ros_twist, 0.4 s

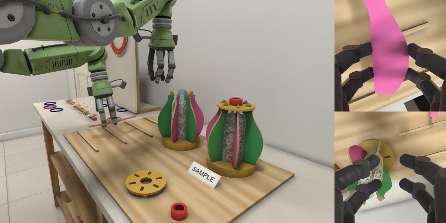R 545 -86 983, 1 6 -100, 40 91 6, 24, tips 18 -20 146, 18 20 147, -18 20 147, -18 -20 147. L 442 73 820, 0 -25 -97, -47 -85 22, 38, tips 19 27 146, 18 -27 146, -18 -27 146, -18 27 146. Base. Camera 35 -583 1066, 71 65 -27, 67 -74 1

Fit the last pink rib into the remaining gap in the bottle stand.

right_twist: {linear: {x: 0.034, y: 0.080, z: 0.010}, angular: {x: 0.74, y: -0.13, z: 0.72}}
right_gripper: {position: 0.025}
right_thumb: {thumb_x: 0.000, thumb_y: 0.000, thumb_z: 0.000}
right_index: {index_x: 0.000, index_y: 0.000, index_z: 0.000}
right_middle: {middle_x: 0.000, middle_y: 0.000, middle_z: 0.000}
right_ring: {ring_x: 0.000, ring_y: 0.000, ring_z: 0.000}
left_twist: {linear: {x: 0.129, y: -0.064, z: 0.033}, angular: {x: -0.78, y: -0.49, z: -0.97}}
left_gripper: {position: 0.023}
left_thumb: {thumb_x: 0.000, thumb_y: 0.000, thumb_z: 0.000}
left_index: {index_x: 0.000, index_y: 0.000, index_z: 0.000}
left_middle: {middle_x: 0.000, middle_y: 0.000, middle_z: 0.000}
left_ring: {ring_x: 0.000, ring_y: 0.002, ring_z: 0.000}
cmd_vel: {linear: {x: 0.000, y: 0.000}, angular: {z: 0.000}}
